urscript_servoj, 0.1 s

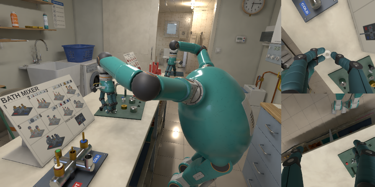R joints 138 93 -81 130 123 -96 -20, 345 -239 201, 0 -1 -100, 4 100 -1, 126, tips 0 -75 146, 12 74 147, -12 74 147. L joints 127 116 -90 115 -70 98 16, 370 439 152, -3 -1 -100, 98 -18 -3, 13, tips 0 15 145, 12 -16 146, -12 -15 146. Torso joints 402. Base. Camera -169 1000 501, 51 -80 -33, -84 -55 5
servoj([2.3999, 1.6242, -1.4152, 2.2743, 2.1396, -1.6764, -0.3473]) # right
rq_move(0) # right
set_thumb([0.000, -0.075, 0.146]) # right
set_index([0.012, 0.074, 0.147]) # right
set_middle([-0.012, 0.074, 0.147]) # right
servoj([2.2139, 2.0237, -1.5737, 2.0071, -1.2300, 1.7042, 0.2769]) # left
rq_move(228) # left
set_thumb([0.000, 0.015, 0.145]) # left
set_index([0.012, -0.016, 0.146]) # left
set_middle([-0.012, -0.015, 0.146]) # left
set_torso([0.402])
set_base([0.000, 0.000, 0.0000])

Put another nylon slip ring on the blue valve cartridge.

servoj([2.4017, 1.6239, -1.4142, 2.2737, 2.1407, -1.6786, -0.3462]) # right
servoj([2.2889, 2.0948, -1.6400, 1.8746, -1.2730, 1.7846, 0.2607]) # left
rq_move(255) # left
set_thumb([0.000, 0.007, 0.142]) # left
set_index([0.012, -0.010, 0.144]) # left
set_middle([-0.012, -0.009, 0.144]) # left
set_base([0.000, 0.000, 0.0001])
